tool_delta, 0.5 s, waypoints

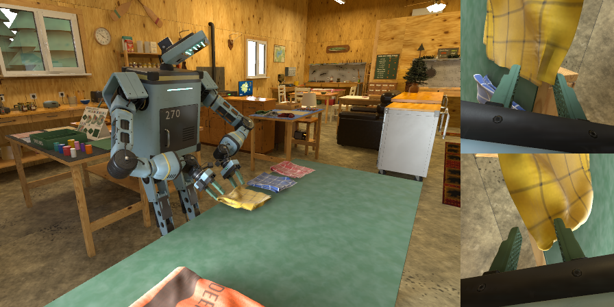R -59 551 1161, 70 66 -27, 53 -74 -41, 44. L 38 552 1271, 45 66 -61, -53 74 41, 45. Base. Camera 1374, 0 29 96, 100 2 0

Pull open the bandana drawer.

R509474456503500501500 L509527455496500499500 B500500500
